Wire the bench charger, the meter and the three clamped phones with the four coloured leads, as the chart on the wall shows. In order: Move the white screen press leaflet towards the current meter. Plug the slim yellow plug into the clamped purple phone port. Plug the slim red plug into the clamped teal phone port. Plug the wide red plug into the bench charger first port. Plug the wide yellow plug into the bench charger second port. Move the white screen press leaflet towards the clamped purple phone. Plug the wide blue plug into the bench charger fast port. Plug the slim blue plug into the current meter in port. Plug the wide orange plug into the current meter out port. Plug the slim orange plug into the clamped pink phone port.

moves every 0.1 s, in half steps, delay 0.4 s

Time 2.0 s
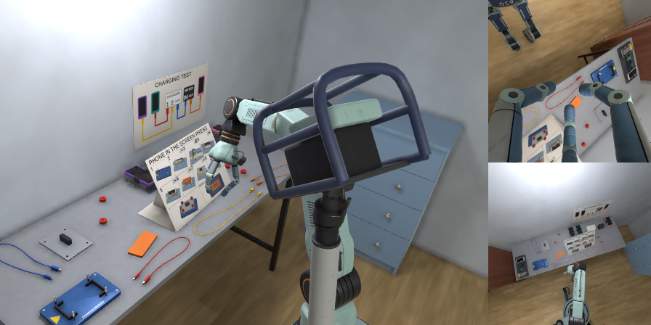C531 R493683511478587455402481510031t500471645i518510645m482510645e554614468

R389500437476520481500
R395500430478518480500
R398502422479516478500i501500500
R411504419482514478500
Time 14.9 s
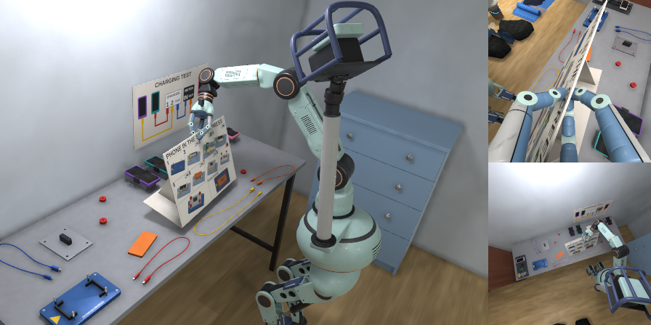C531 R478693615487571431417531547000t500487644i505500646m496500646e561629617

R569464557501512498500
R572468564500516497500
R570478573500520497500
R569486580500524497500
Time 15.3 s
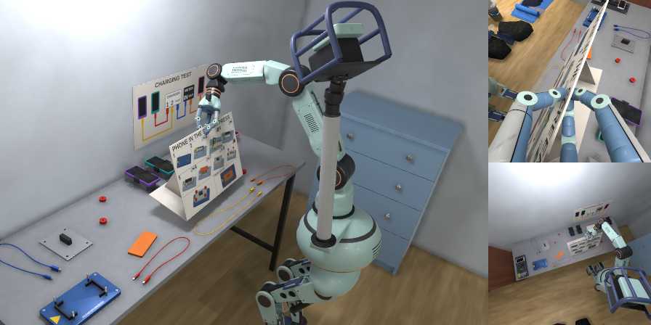C531 R487688623484570431419531550000t500487644i505500646m496500646e569624618

R569492587500530497500
R567498589500532497500
R571500587498532499500
R575498582500534500500
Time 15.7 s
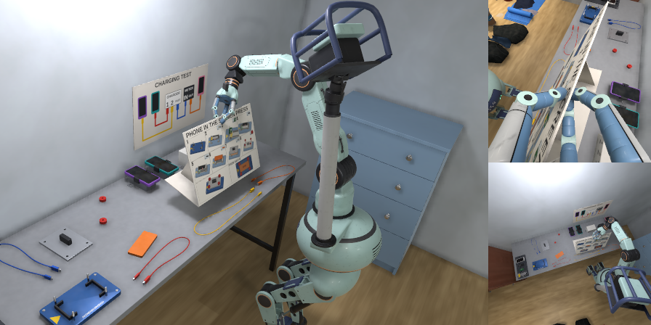C531 R502682638475571434427531561000t500487644i505501646m495500646e579620619

R579498578501534498500
R583496573501534498500
R585496570501536498500
R587496567501538498500
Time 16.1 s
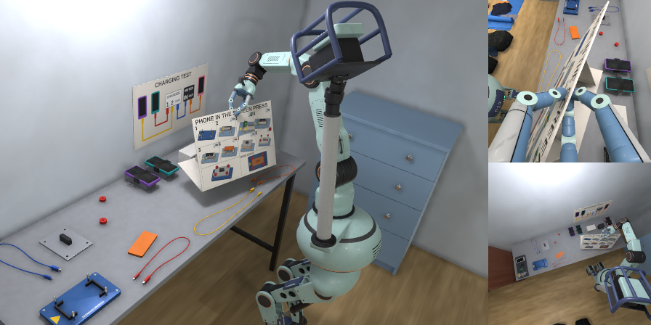C531 R518681657460570441444532576000t500487644i505500646m496500646e587617620

R586498568501542498500
R582502567502546497500
R574506564502550497500
R567506561501552498500
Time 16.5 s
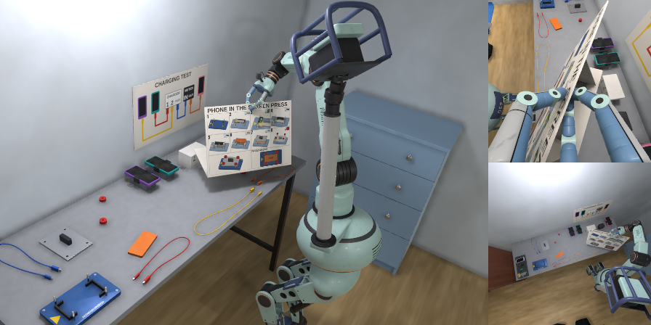C531 R533680671447570452463532588000t500487644i505500646m496500646e592616620

R562508560501554498500
R558510559502554497500
R557510558501554498500
R558508556501554498500
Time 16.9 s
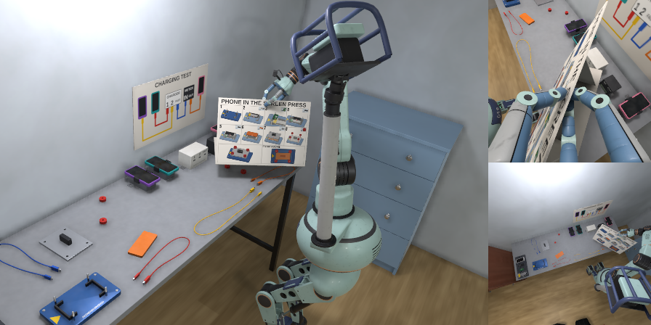C531 R553681688434571477500531595000t500487644i505500646m496500646e599613618

R562508554500556500500
R564510551500554500500
R561510546500550500500
R552512541500544500500
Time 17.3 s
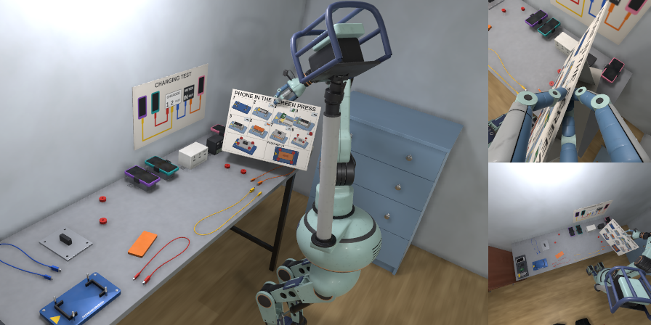C531 R566683701430572506538530588000t500487644i505500646m496500646e602612615

R533520539502536501500
R514528537502530501500
R498534534500522500500
R489534530500516500500
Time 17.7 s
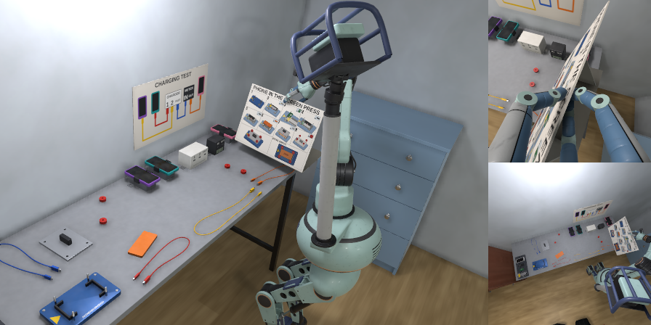C531 R580685713437571531568531567000t500487644i505500646m496500646e603611613

R491528521500510500500
R493518512500506500500
R496506505500504500500
hold
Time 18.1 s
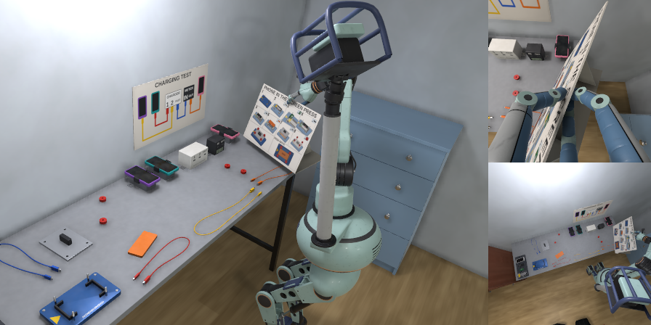C531 R583692721444571543579531552000t500487644i505500646m496500646e603612616

hold
hold
R503506500
R508512499
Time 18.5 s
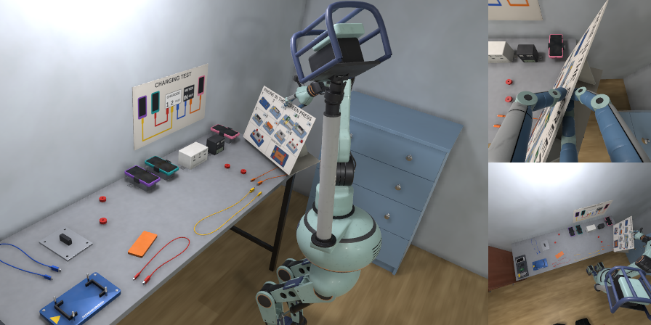C531 R582695723446571545582531549000t500487644i505500646m496500646e603613617

R514518498502498501500
R517524498
R518526499500500503500
R520522503499500504500
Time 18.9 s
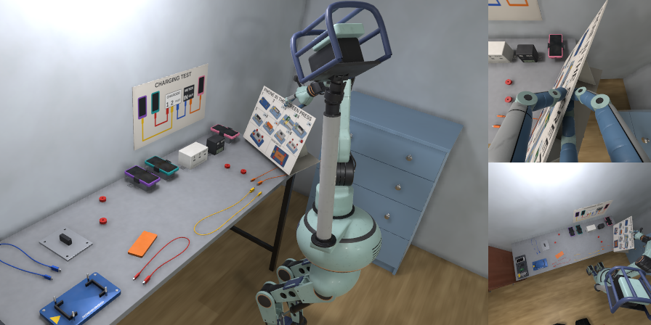C531 R582696723446571545582531549000t500487644i505500646m496500646e603613618

R524520509497500508500
R526520513494500508500
R524520514494498508500
R523518513494498508500
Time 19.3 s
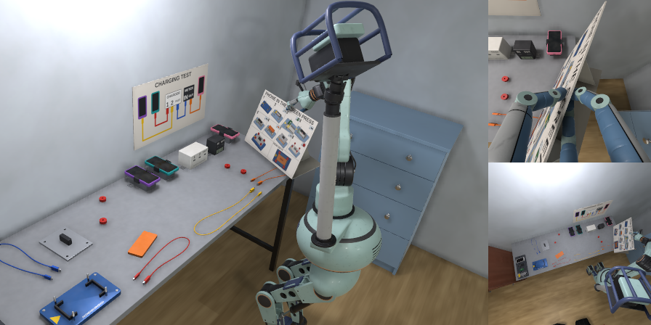C531 R586701723445570546581532549000t500487644i505500646m496500645e605614622

R521518512494500508500
R520520511494500508500
R517518508497500508500
R512514504496500505500
